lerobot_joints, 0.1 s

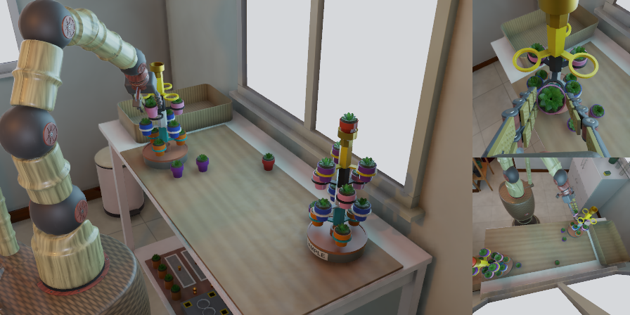R joints -23 -10 36 99 26 18 -36, 599 287 292, 52 37 -77, 59 -81 1, 47. Torso joints 176. Base. Camera -464 -925 992, 68 54 -50, 61 -79 -2
{"j1.pos": -23.3, "j2.pos": -10.2, "j3.pos": 36.3, "j4.pos": 98.5, "j5.pos": 26.2, "j6.pos": 18.0, "j7.pos": -35.6, "grip.pos": 35, "t1.pos": 175.6, "forward.pos": 0.0, "left.pos": 0.0, "turn_left.pos": 0.0}

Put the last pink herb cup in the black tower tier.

{"j1.pos": -23.1, "j2.pos": -10.6, "j3.pos": 36.9, "j4.pos": 98.6, "j5.pos": 27.0, "j6.pos": 17.5, "j7.pos": -36.7, "grip.pos": 34, "t1.pos": 175.6, "forward.pos": 0.0, "left.pos": 0.0, "turn_left.pos": 0.0}
